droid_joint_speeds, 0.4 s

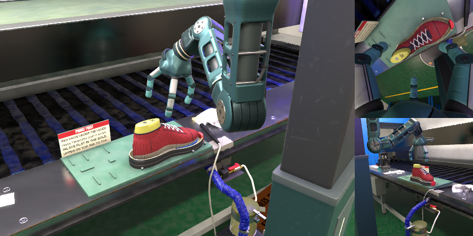R joints 36 -9 132 38 -87 143, 363 -92 994, 17 10 -98, -96 -20 -18, 120, tips 0 -70 153, 59 34 152, -59 34 153. Torso joints 804. Base. Camera -250 583 1400, 58 -68 -45, -76 -65 0

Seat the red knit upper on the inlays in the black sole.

[0.19, -0.19, 0.22, 0.33, 0.10, -0.67, 0.19, 0.000, 0.000, 0.000, 0.000, 0.000, 0.000, 0.000, 0.000, 0.000, 0.000, 0.000, 0.000, 0.000]
